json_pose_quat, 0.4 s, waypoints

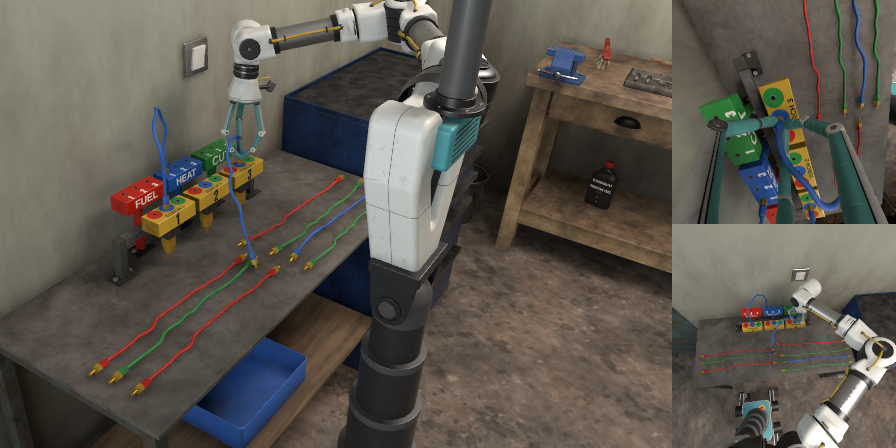R 597 -342 179, 0 10 -100, -68 73 7, 5, tips 0 -18 198, 4 1 197, -3 4 197. Base. Camera -289 877 929, 38 -76 -53, -87 -49 8
{"arm": {"position": [0.597, -0.342, 0.179], "rotation": [0.018, -0.368, 0.929, 0.044], "gripper": 0.005, "thumb": [0.000, -0.018, 0.198], "index": [0.004, 0.001, 0.197], "middle": [-0.003, 0.004, 0.197]}, "base": [0.000, 0.000, 0.000]}

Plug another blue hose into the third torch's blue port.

{"arm": {"position": [0.596, -0.343, 0.174], "rotation": [0.001, -0.368, 0.930, 0.002], "gripper": 0.014, "thumb": [0.000, -0.005, 0.194], "index": [-0.015, -0.008, 0.188], "middle": [0.015, -0.009, 0.188]}}
